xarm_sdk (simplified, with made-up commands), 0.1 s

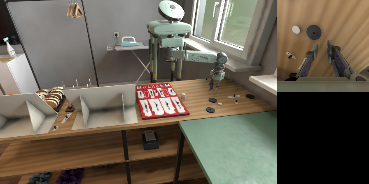R 698 214 82, -6 0 -100, -85 -52 5, 28. Base. Camera 1706 -427 666, -87 5 -49, 8 100 -4
arm.set_servo_cartesian([697.9, 213.7, 82.2, 177.2, 1.4, -58.9])
arm.set_gripper_position(199)
base.move(0.0, 0.0, 0.0)

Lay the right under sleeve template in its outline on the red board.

arm.set_servo_cartesian([709.3, 271.7, 82.2, 176.9, 0.8, -71.9])
base.move(-0.1, -0.1, 0.0)
